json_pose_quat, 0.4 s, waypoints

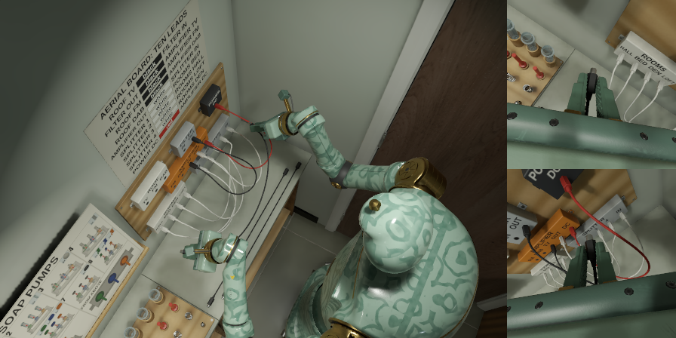R 540 -242 392, 76 8 -65, -25 -88 -41, 14. L 538 180 295, 67 19 -72, 35 -93 8, 14. Base. Camera 191 357 1593, 22 -36 -91, -87 -49 -2
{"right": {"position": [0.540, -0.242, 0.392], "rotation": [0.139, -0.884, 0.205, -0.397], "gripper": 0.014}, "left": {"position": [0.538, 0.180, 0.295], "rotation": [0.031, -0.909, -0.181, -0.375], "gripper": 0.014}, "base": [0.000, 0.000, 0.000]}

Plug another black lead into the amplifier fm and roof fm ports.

{"right": {"position": [0.569, -0.100, 0.415], "rotation": [0.089, -0.912, 0.092, -0.389], "gripper": 0.000}, "left": {"position": [0.564, 0.183, 0.358], "rotation": [-0.088, -0.912, -0.126, -0.380], "gripper": 0.000}}
